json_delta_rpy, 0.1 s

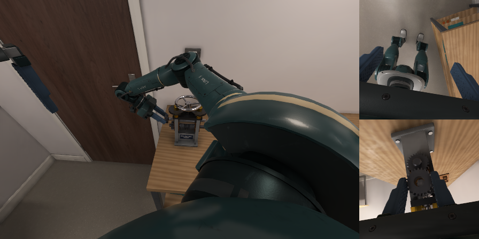R 427 -428 143, -64 -40 -66, 52 -85 1, 38. L 351 -32 445, 0 0 -100, 0 -100 0, 110. Base. Head -54 41. Camera 79 -68 570, 44 -61 -66, -81 -58 0

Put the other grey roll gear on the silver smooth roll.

{"right": {"position": {"x": -1.8, "y": -1.8, "z": -0.4}, "grip": 0.20}}
